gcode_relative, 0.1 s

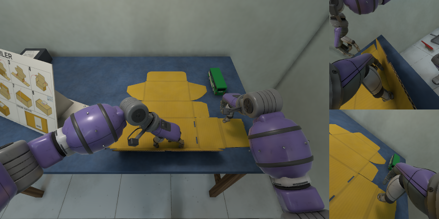R 509 -233 72, 0 0 -100, 100 1 0, 18, tips 16 24 124, 15 70 125, 7 43 74, -10 41 66. L 402 -16 23, 0 0 -100, 0 100 0, 49, tips 15 -3 124, 15 -91 125, 6 -44 74, -10 -40 66. Base. Head 0 52. Camera 137 0 583, 62 0 -79, 0 -100 0

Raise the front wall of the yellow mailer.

T2 G91 G1 X0.0 Y0.0 Z0.0 A0.0 B0.0 C0.0 S48.9
M100 (base) -3.9 0.0 0.0
